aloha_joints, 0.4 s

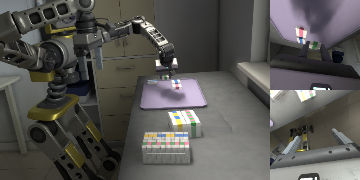R joints -6 113 33 114 -58 102 -144, 316 -342 308, 0 0 -100, 0 -100 0, 110. L joints 103 33 -120 91 -92 101 -21, 451 290 95, -15 57 -81, -97 -26 -1, 37. Torso joints 366. Base. Camera 665 -1103 518, -26 91 -33, 97 24 -8
[1.802, 0.583, -2.094, 1.592, -1.607, 1.768, -0.364, 0.34, -0.106, 1.977, 0.576, 1.989, -1.004, 1.788, -2.518, 1.00, 0.366, 0.000, 0.000, 0.000]

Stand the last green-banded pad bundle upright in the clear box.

[1.841, 0.581, -1.915, 1.547, -1.471, 1.692, -0.390, 0.33, -0.106, 1.977, 0.576, 1.989, -1.004, 1.788, -2.518, 1.00, 0.366, 0.000, 0.000, 0.000]
